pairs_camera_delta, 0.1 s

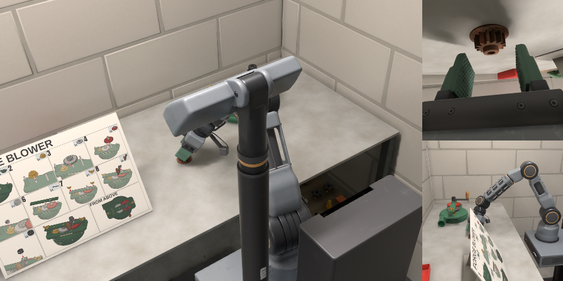R -84 27 1545, -50 60 62, -21 62 -76, 56. Base. Camera 1015, -7 -78 -62

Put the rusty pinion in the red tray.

position x=-8 y=+9 z=+10 rotation rx=+0.2 ry=+0.2 rz=+0.2 | base forward=+0 left=+0 turn_left=+0.0
